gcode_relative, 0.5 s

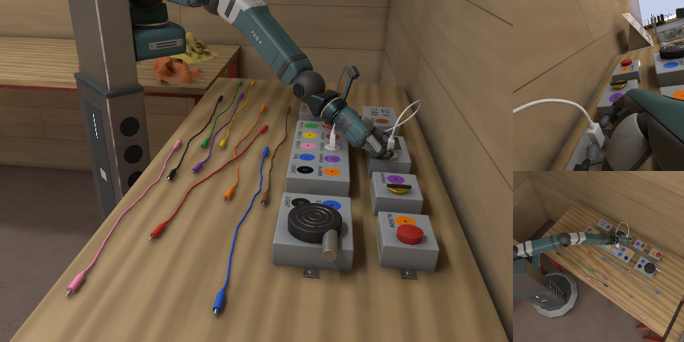R 192 -857 58, 65 -58 -49, -70 -71 -9, 17, tips 17 24 107, 17 69 108, 7 43 70. Base. Camera -600 -1399 481, 54 70 -46, 79 -61 0

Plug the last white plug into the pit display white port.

G91 G1 X-0.2 Y0.0 Z4.6 A0.0 B0.0 C0.0 S15.3
M100 (thumb) -0.1 0.9 -0.4
M100 (index) 0.1 -1.1 -0.3
M100 (middle) 0.0 0.2 1.7
